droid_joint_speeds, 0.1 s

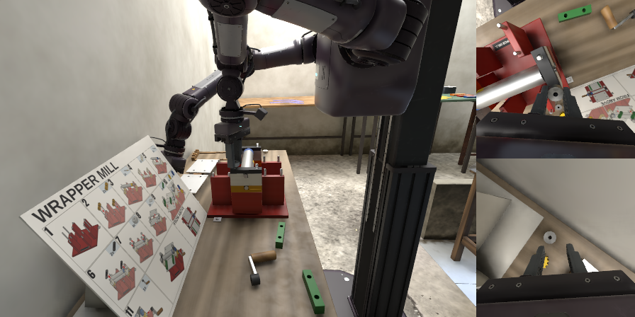R joints 85 7 -117 59 -44 3 107, 626 8 60, 26 22 -94, 65 -76 1, 38. L joints 108 25 -114 118 -68 7 153, 382 69 178, 0 0 -100, 48 88 0, 25. Torso joints 747. Base. Camera 306 763 440, 9 -94 -34, -100 -8 -4

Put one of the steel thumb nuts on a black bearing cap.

[0.00, 0.00, 0.00, 0.00, 0.00, 0.00, 0.00, 0.66, 0.00, 0.00, 0.00, 0.00, 0.00, 0.00, 0.00, 0.65, 0.000, 0.000, 0.000, 0.00]
